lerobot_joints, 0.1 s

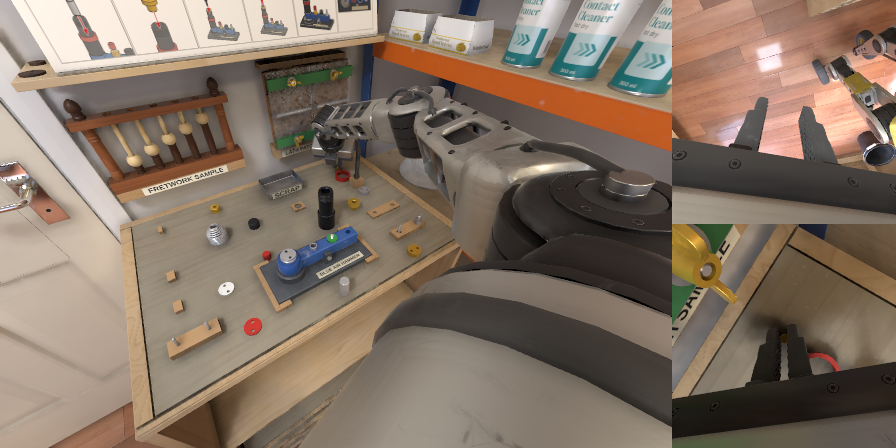R joints 80 50 -107 40 -106 52 65, 566 -611 30, 25 -47 -85, -88 -48 0, 9. L joints 122 80 -101 128 107 -102 5, 310 309 239, 0 0 -100, -71 -70 0, 35. Torso joints 471. Base. Head -49 44. Camera 94 -62 468, 47 -54 -69, -75 -66 0
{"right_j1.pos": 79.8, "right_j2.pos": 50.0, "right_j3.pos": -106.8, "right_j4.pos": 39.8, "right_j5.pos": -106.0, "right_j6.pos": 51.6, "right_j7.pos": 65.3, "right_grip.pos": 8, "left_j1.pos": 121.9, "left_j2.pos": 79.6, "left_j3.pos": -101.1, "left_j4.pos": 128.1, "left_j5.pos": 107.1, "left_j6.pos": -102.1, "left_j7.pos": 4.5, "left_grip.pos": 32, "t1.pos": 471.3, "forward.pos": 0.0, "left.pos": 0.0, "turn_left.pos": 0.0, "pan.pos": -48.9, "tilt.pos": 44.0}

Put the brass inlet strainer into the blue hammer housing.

{"right_j1.pos": 80.2, "right_j2.pos": 50.2, "right_j3.pos": -106.8, "right_j4.pos": 40.2, "right_j5.pos": -106.1, "right_j6.pos": 52.0, "right_j7.pos": 65.4, "right_grip.pos": 5, "left_j1.pos": 121.9, "left_j2.pos": 79.6, "left_j3.pos": -101.1, "left_j4.pos": 128.1, "left_j5.pos": 107.1, "left_j6.pos": -102.1, "left_j7.pos": 4.5, "left_grip.pos": 32, "t1.pos": 471.3, "forward.pos": 0.0, "left.pos": 0.0, "turn_left.pos": 0.0, "pan.pos": -48.9, "tilt.pos": 44.0}
